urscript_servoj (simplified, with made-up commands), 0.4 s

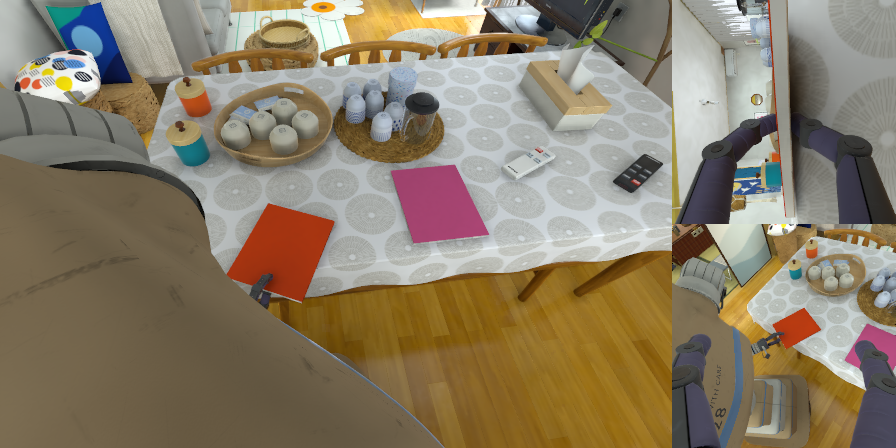R joints 130 28 -75 95 -48 50 -148, 287 15 1327, -15 80 -59, 97 1 -23, 126, tips 0 -74 146, 0 74 147. L joints -41 -7 -11 69 57 52 36, 146 352 727, 88 47 -5, -5 -1 -100, 3, tips 0 10 146, 0 -10 146. Torso joints 490. Head 47 55. Camera 68 52 1348, 39 41 -82, 73 -68 0
right: servoj([2.2705, 0.4858, -1.3077, 1.6573, -0.8343, 0.8673, -2.5793])
right: rq_move(0)
right: set_thumb([0.000, -0.074, 0.146])
right: set_index([0.000, 0.074, 0.147])
left: servoj([-0.7093, -0.1308, -0.1874, 1.1961, 0.9931, 0.9028, 0.6363])
left: rq_move(249)
left: set_thumb([0.000, 0.010, 0.146])
left: set_index([0.000, -0.010, 0.146])
set_torso([0.490])
set_head([0.8199, 0.9686])

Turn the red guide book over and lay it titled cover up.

left: servoj([-0.8654, 0.0179, -0.4049, 1.5075, 1.1482, 0.7001, 0.1291])
left: rq_move(255)
left: set_thumb([0.000, -0.016, 0.130])
left: set_index([0.000, 0.026, 0.122])
